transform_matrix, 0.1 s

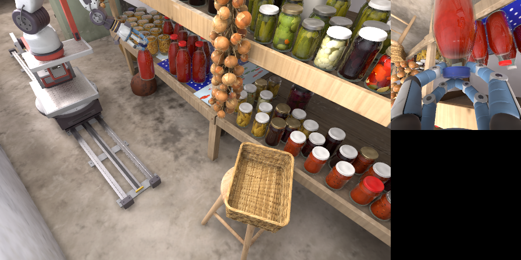R 699 422 339, 42 66 -62, -84 54 0, 31, tips 19 -23 146, 18 25 146, -18 2 146, -18 -7 146. Base. Camera 1816 -106 959, -53 42 -74, 62 78 0
matrix: -0.330 -0.844 0.422 0.699 -0.526 0.536 0.660 0.422 -0.784 -0.004 -0.621 0.339; gripper: 0.031; thumb: 0.019 -0.023 0.146; index: 0.018 0.025 0.146; middle: -0.018 0.002 0.146; ring: -0.018 -0.007 0.146
base: 0.000 0.000 0.000

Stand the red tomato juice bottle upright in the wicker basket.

matrix: -0.331 -0.844 0.422 0.699 -0.529 0.536 0.658 0.422 -0.781 -0.005 -0.624 0.341; gripper: 0.017; thumb: 0.019 0.007 0.132; index: 0.020 -0.019 0.121; middle: -0.018 -0.038 0.113; ring: -0.018 0.034 0.115
base: 0.060 0.004 -0.020
